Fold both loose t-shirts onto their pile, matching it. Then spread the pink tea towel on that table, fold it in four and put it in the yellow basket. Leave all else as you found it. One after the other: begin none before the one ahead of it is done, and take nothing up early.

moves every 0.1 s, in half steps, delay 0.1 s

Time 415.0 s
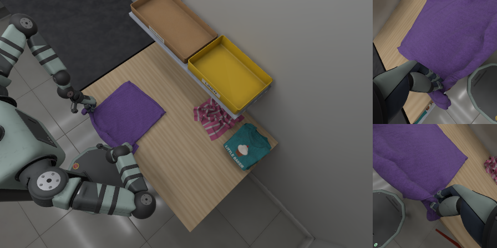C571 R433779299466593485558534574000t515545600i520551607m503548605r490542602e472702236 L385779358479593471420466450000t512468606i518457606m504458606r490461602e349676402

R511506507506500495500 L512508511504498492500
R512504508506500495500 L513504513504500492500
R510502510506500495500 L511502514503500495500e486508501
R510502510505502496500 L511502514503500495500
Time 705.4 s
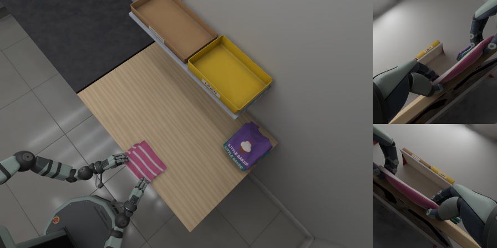C571 R460785263533554577536417543006t513529604i518547605m503549605r490548602e430745160 L436784289580554525454583468003t513468604i518454605m504452605r489453603e333744281

Rt503524489i499484493m501491496r500493500 Lt503473487i499517493m500509496r500506500
R496498498t503526487i499484493m501491496 L497498500t503476487m500509496
R496498498 L497498500i500516493
Rr501493497 Lt504476487r500502500
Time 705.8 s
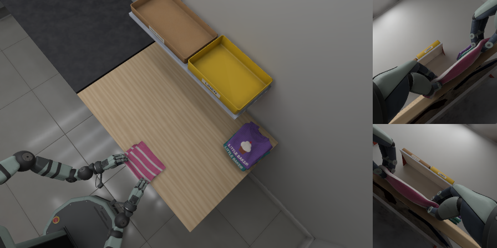C571 R460784263533554578536417542001t512533603i515546605m504546604r489544603e430745160 L436784289580554525454583468000t514466603i518454605m503455604r489458602e333744281

Rt504525487i501483492m500492496 Li501518492m501508496
Lt502476487r500502500
Rm500492497
Rt503526487i499483492 Lt503475487m501507497
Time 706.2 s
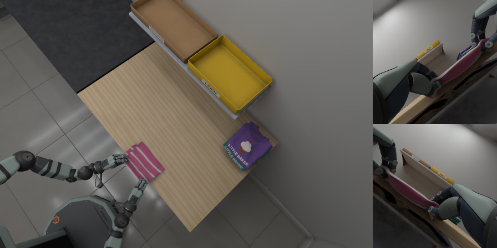C571 R460784263533554577536417543000t513533603i518545605m504545604r490540601e430745160 L436784289580554525454583468000t513465603i516454605m503456604r489460603e333744281

Rt503526487
Ri498482492m500492496 Li500519492
Lm501508497r500501500
Rm500491496
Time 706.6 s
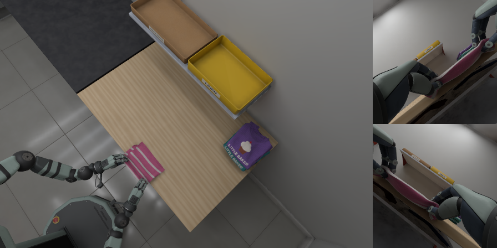C571 R460784263533554577536417543000t514532603i519545605m504545604r490539601e430745160 L436784289580554525454583468000t514466603i518455606m503456605r489460603e333744281

Rt503527486 Lt502474486i498519491m501508496r500502500
Lt502473486
R500498500i497482491 L500496500
R503488500t503528486 L503486500i498519491m502508496
R504474502 L504474502i498520491
R507458505 L507460505
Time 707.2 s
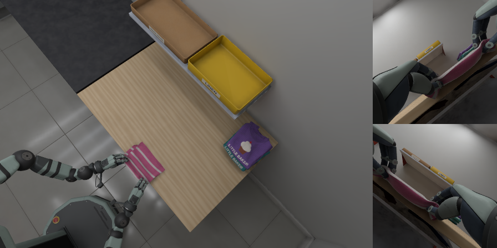C571 R460781263533554577536417543000t514532604i519545605m504545605r490539601e432744159 L436781290580555526454583468000t514466604i517455606m504457605r489462603e333743283

R509448508498500501500m500491496 L509446508500502500500
R512438511497500502500 L512436508500502503500
R513430513494500505500e533462487 L514428512497500505500t503472485
R514426512494498505500i497481491e532460485 L514426512495500507500e492458535
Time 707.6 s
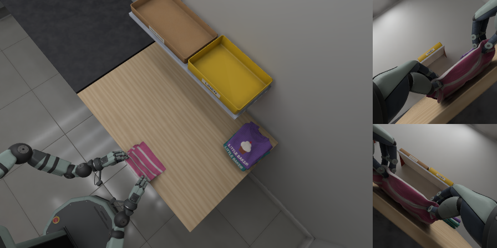C571 R463768266532558575538419545000t514532604i519545606m503544605r490538600e439737156 L439767292578557524451581467000t514466604i517455606m504457605r489462603e332735290

R513428510494498505500t503528485 L513428513495502507500e489458532
R513428510494500505500 L512428511498502507500e494456531
R512428511494500505500t503529485i497481491m501491495 L510426510497500505500e494456528
R510426510494500505500 L509426508495500507500e494456525
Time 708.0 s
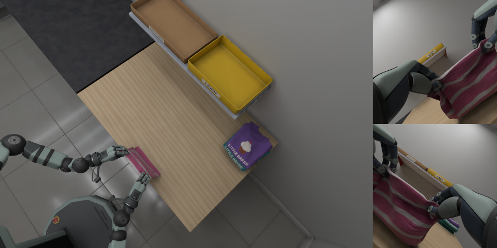C571 R466754268529562573541423549000t514532604i519545606m502543605r490538600e445728154 L442754295576561522448578465000t514466604i517455606m504457605r489462603e330726297

R508424507494500505500 L509426508495500507500e495456522
R502428503i497480491 L505426503e495460519
R502428499 L500426500500502503500e494462518
R499428498 L499428498500502500500
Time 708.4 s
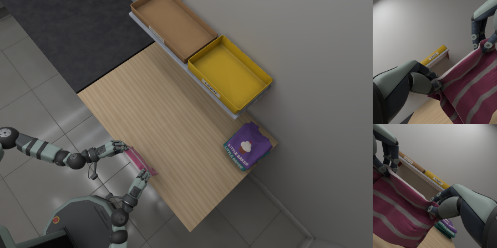C571 R467739269528564571543425551000t513532604i518544606m501543604r490538600e449719152 L443738296574564521445575463000t514466604i517455606m504457605r489462603e328717301

R499426498502502499500t503530484i497480490m503491496 L499426498502502496500
R499430496503504498500 L498428497
R498426494 L498426497503502498500
R497428492502502496500e508474497 L498430494503504498500e498474507
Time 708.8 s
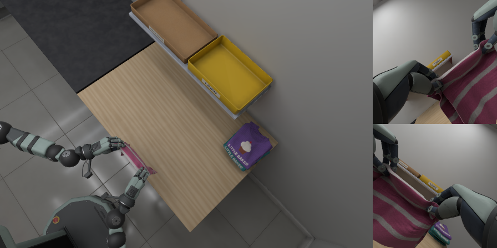C571 R467721269530563572542424549000t514531604i518544606m504543605r490538600e452712151 L443721295575562521446577465000t514466604i517455606m504457605r489462603e327709304

R497428492502502496500e506478498 L498428494502502496500e497476505
R495430491503502498500 L497428492502502496500e499474506
R495428491503502498500 L497426492502502496500e504470505
R494428489503502498500 L497428490502502496500e505470503
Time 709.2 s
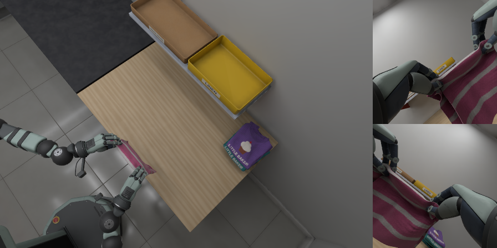C571 R467706267533560573541422546000t514531604i518544606m504543605r490538600e453706150 L443705294577560520448579467000t514466604i517455606m504457605r489462603e326703305

R494428487503502498500 L496428488e505470503
R492428483503502498500 L493428488503502498500
R492428483503502498500 L492426486503504498500
R489426483503502498500 L493426485502502496500
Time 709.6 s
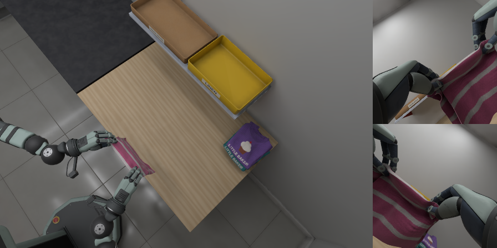C571 R466690265535558573541420544000t514531604i518544606m504543605r490538600e454699149 L442690292579558520449580469000t514466604i517455606m504457605r489462603e326696306

R488428482 L492428483502502496500
R487434480502502496500 L489434483e512476498
R487442480 L489442483502502499500e510476497
R489454483502500499500 L492454486e510478497
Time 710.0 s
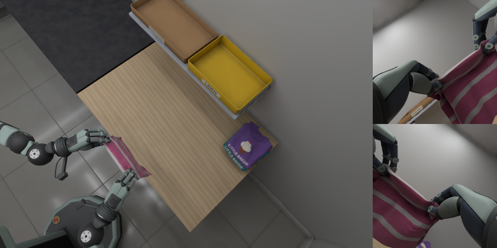C571 R463677261537556574540419542000t514531604i518544606m504543605r490538600e454692148 L441676288580556519450581471000t514466604i517455606m504457605r489462603e328690306

R491466489502500499500 L493466488500502497500
R495482494 L495482494
R496494498 L496494498502500499500
hold
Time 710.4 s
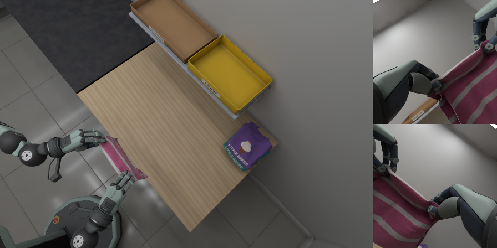C571 R463674260537556574540418542000t514531604i518544606m504543605r490538600e454689148 L440673287581556519451582471000t514466604i517455606m504457605r489462603e329687305

hold
hold
hold
hold
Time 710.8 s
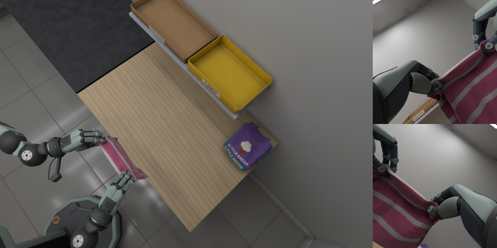C571 R463674260537556574540418542000t514531604i518544606m504543605r490538600e454689148 L440673287581555519451582471000t514466604i517455606m504457605r489462603e329687305

R495500497e500508503 L498498497
Re500508503
R498498497
hold
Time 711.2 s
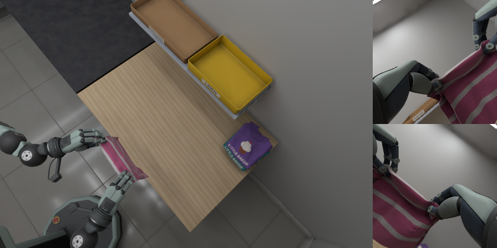C571 R462674260537556574540418542000t514531604i518544606m504543605r490538600e454690148 L440673287581555519451582471000t514466604i517455606m504457605r489462603e329687305

hold
hold
hold
R499494498 L499492498
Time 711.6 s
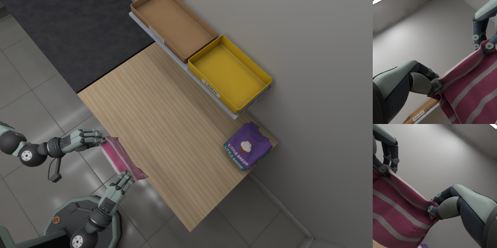C571 R462674260537556574540418542000t514531604i518544606m504543605r490538600e454690148 L440673287581555519451582471000t514466604i517455606m504457605r489462603e329687305

R499482498e500486503 L499480498e503484500
R496464498e500468503 L496464498e501466502
R496452498e500456503 L496452498e502456499
R496446498e499454506 L496446498e504454499
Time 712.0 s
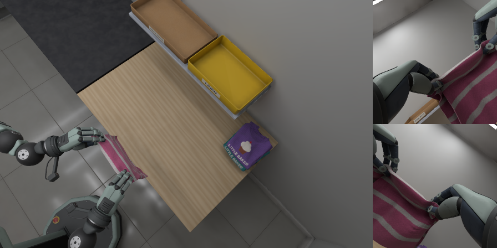C571 R462666260537556574539418542000t514531604i518544606m504543605r490538600e454684148 L440665287581555519451582472000t514466604i517455606m504457605r489462603e329681305

R498450497e501456504 L498450497e504456499
R498458497e501462502 L499460498e503460500
R499466498e500466500 L499468498e500466500
R499476498e500474497 L497476500e498474501
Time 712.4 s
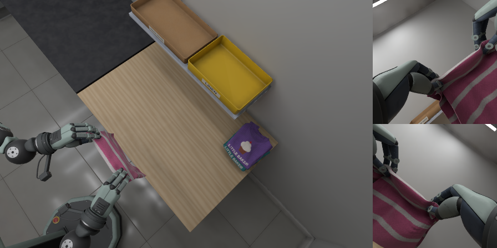C571 R462657260537556574539418542000t514531604i518544606m504543605r490538600e454675149 L440657287581555519451582471000t514466604i517455606m504457605r489462603e329672305

hold
hold
hold
hold
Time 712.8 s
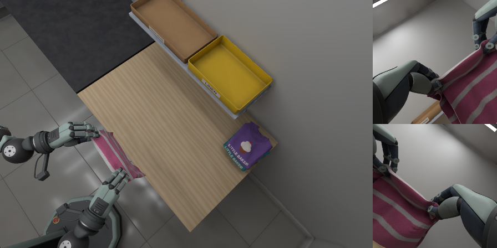C571 R462657260537556574540418542000t514531604i518544606m504543605r490538600e454673148 L440657287581556519450582471000t514466604i517455606m504457605r489462603e329670305

L498496497
hold
hold
hold
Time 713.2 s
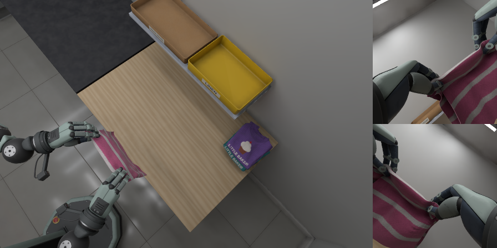C571 R462657260537556574540418542000t514531604i518544606m504543605r490538600e454673148 L440656287581555519451582471000t514466604i517455606m504457605r489462603e329670305

hold
hold
hold
hold
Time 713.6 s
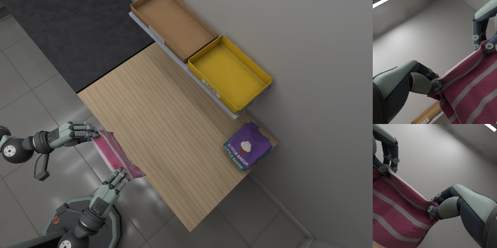C571 R462657260537556574540418542000t514531604i518544606m504543605r490538600e454673148 L440656287581555519451582471000t514466604i517455606m504457605r489462603e329670305

hold
hold
hold
hold
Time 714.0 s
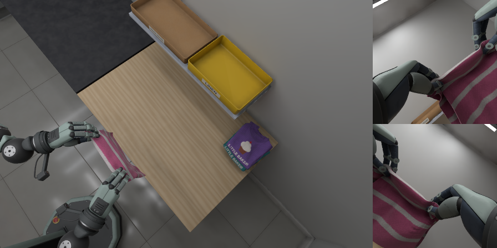C571 R462657260537556574540418542000t514531604i518544606m504543605r490538600e454673148 L440656287581555519451582471000t514466604i517455606m504457605r489462603e329670305

hold
hold
B501500500
B504500500
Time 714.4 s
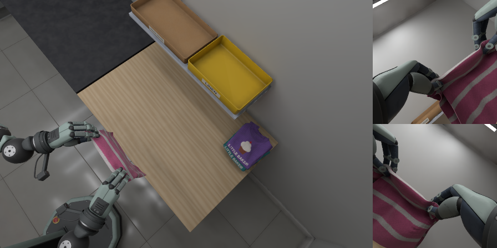C571 R462657260537556574539418542000t514531604i518544606m504543605r490538600e455673148 L440656287581555519451582471000t514466604i517455606m504457605r489462603e329670305

B509500501
B516499502
B522499502
B527499503
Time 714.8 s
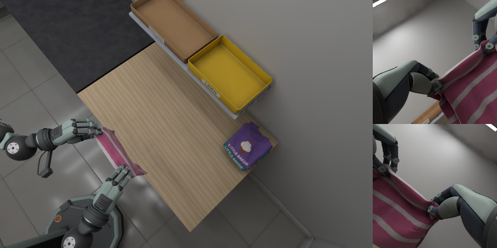C571 R467657264537556574539418542000t514531604i518544606m504543605r490538600e460673153 L444656291581555520451582471000t514466604i517455606m504457605r489462603e333670309

B532499503
B537498504
B542498504
B545498505
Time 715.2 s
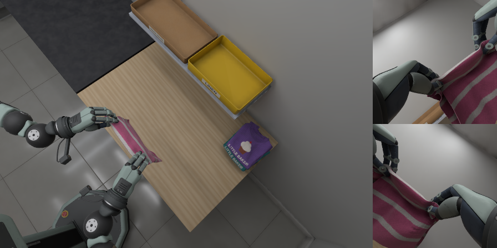C571 R481657276536556575539418543000t514531604i518544606m504543605r490538600e473673163 L458656304581555521451582471000t514466604i517455606m504457605r489462603e345670318

B548498505
B550498505
B553498505
B553498506
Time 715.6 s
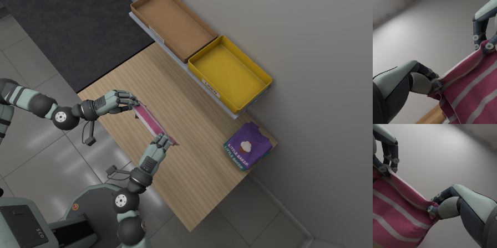C571 R495657290535556575538418543000t514531604i518544606m504543605r490538600e491673178 L472656317580555522451582470000t514466604i517455606m504457605r489462603e360670332

B553498506
B553498506
B553498505
B550498505
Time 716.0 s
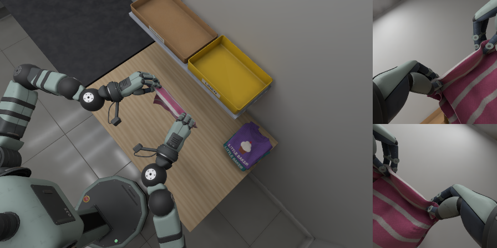C571 R514657309534556576537418544000t514531604i518544606m504543605r490538600e509673195 L490656335580555523452582469000t514466604i517455606m504457605r489462603e376670346

B549498505
B545499505
B542499504
B537499504
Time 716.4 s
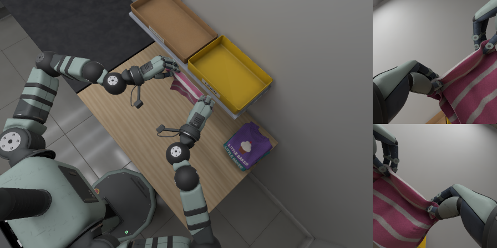C571 R526657322533556576537418544000t514531604i518544606m504543605r490538600e525673209 L503656348580556524452582468000t514466604i517455606m504457605r489462603e390670359

B533498503
B528499503
B523499502
B517499502
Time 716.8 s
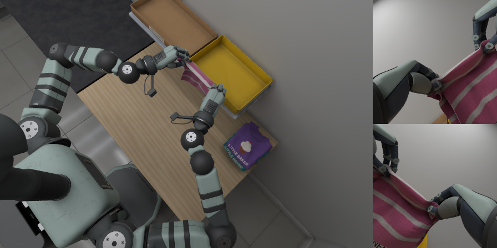C571 R536657331532556576536418545000t514531604i518544606m504543605r490538600e535673219 L512656357579556525453582468000t514466604i517455606m504457605r489462603e398670366

B511499501
hold
hold
hold
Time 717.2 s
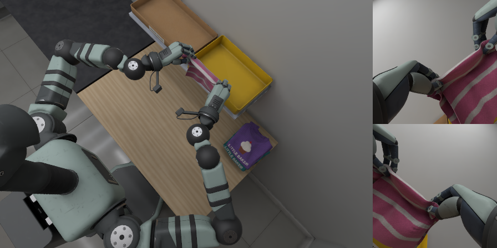C571 R537657332532556577536418545000t514531604i518544606m504543605r490538600e537673220 L513656358579555525453582468000t514466604i517455606m504457605r489462603e400670368

hold
hold
hold
hold
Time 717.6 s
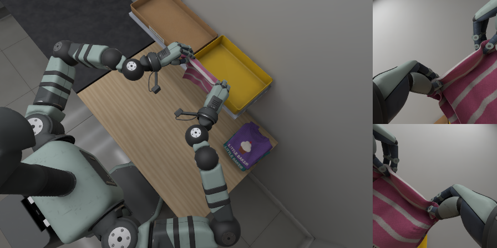C571 R537657332532556576536418545000t514531604i518544606m504543605r490538600e537673221 L513656358579556525453582468000t514466604i517455606m504457605r489462603e400670368

hold
hold
hold
hold
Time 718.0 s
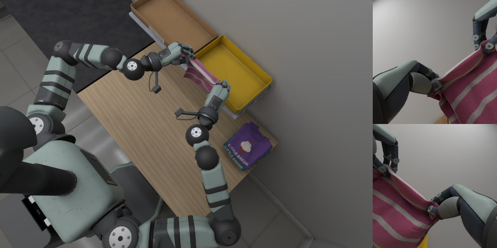C571 R537657332532556577536418545000t514531604i518544606m504543605r490538600e537673221 L513656358579555525453582468000t514466604i517455606m504457605r489462603e400670368

hold
hold
hold
hold
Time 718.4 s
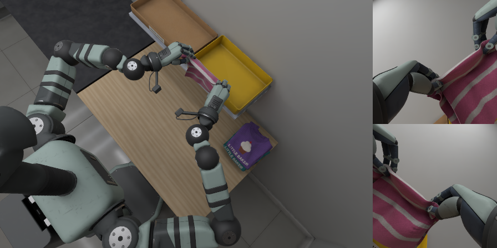C571 R537657332532556576536418545000t514531604i518544606m504543605r490538600e537673221 L513656358579556525453582468000t514466604i517455606m504457605r489462603e400670368

hold
hold
hold
hold
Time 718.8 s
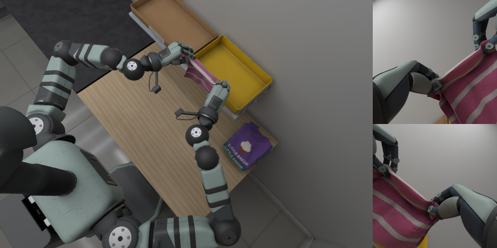C571 R537657332532556577536418545000t514531604i518544606m504543605r490538600e537673221 L513656358579555525453582468000t514466604i517455606m504457605r489462603e400670368

hold
hold
hold
hold
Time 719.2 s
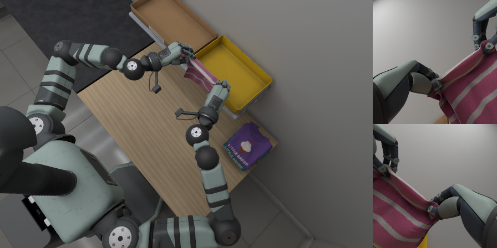C571 R537657332532556577536418545000t514531604i518544606m504543605r490538600e537673221 L513656358579555525453582468000t514466604i517455606m504457605r489462603e400670368

hold
R499498498 L499498498
R501494502 L503494500
R507488505502500499500 L507488505502500499500
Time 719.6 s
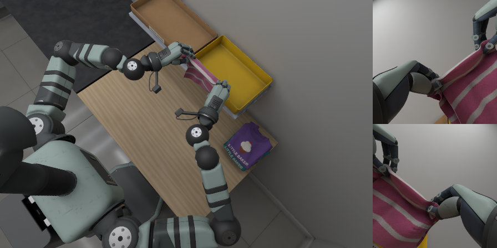C571 R537656333532556577536418545000t514531604i518544606m504543605r490538600e537673221 L513656359579555525453582468000t514466604i517455606m504457605r489462603e400670368

R512480508503500498500 L513480510
R517476512503502498500 L520478515502500496500
R522480515503502498500 L523482520502502496500
R526486520503500498500 L527488522502502496500
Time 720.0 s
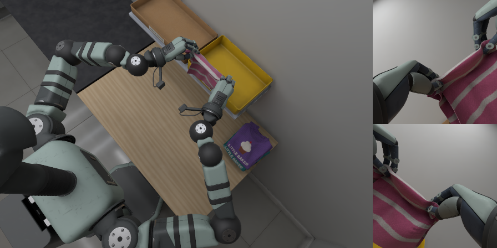C571 R541653336533554577535417543000t514531604i518544606m504543605r490538600e537672223 L517652362581553526454583469000t514466604i517455606m504457605r489462603e403669368

R527492522503500498500 L529494523
R530498522503500498500 L531498524502500496500
R531498524503500498500e499512521 L531498524e529510495
R533500525503500498500 L531498524
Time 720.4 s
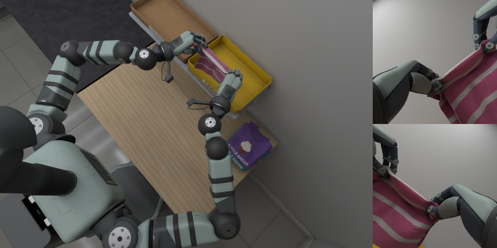C571 R549652342534551579534415541000t514531604i518544606m504543605r490538600e537672226 L526651368582551526456585470000t514466604i517455606m504457605r489462603e408670367

R533500525 L531500524502500499500
R533500525503500498500 L533500525502500496500
R530496525 L531498524
R531498526503500498500 L531500524502500499500
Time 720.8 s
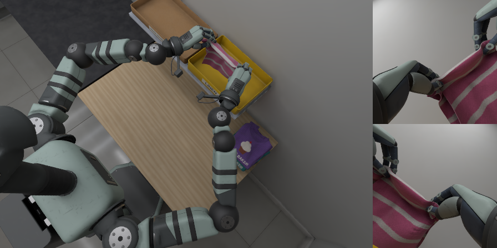C571 R556652347535550579533414540000t514531604i518544606m504543605r490538600e536673231 L532651374583550526457586471000t514466604i517455606m504457605r489462603e413670365

R530498525 L530498525503500498500
R530500525502500499500 L530500525e536510487
R528502526502500499500 L530504525500500497500e537512486
R527508524503500498500 L528510526500498497500i499521490e532508485
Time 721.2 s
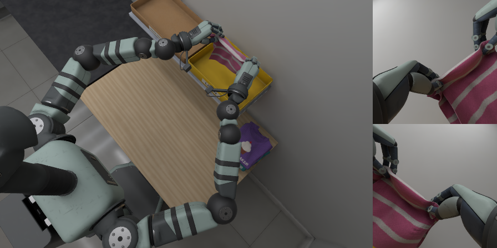C571 R563652354535549580532413539000t514531604i518544606m504543605r490538600e534672237 L540652380583548527459587472000t514466604i517455606m504457605r489462603e420671363

R526514523 L527514524
R526520523 L525518521502500499500
R524522524502500499500 L525524521500500497500
R526524523503502498500 L526526523502500496500
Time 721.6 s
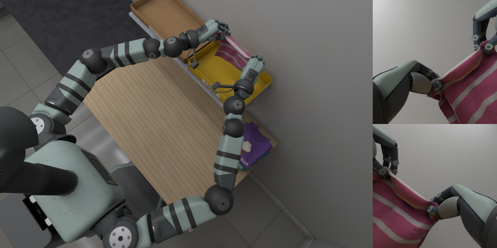C571 R570657360536547581531412537000t514531604i518544606m504543605r490538600e533674242 L547657386584547528460588473000t514466604i517455606m504457605r489462603e425672360

R526524523 L526524523
R526522523502500499500 L526524523
R523522523 L525524521
R522524521 L523524520
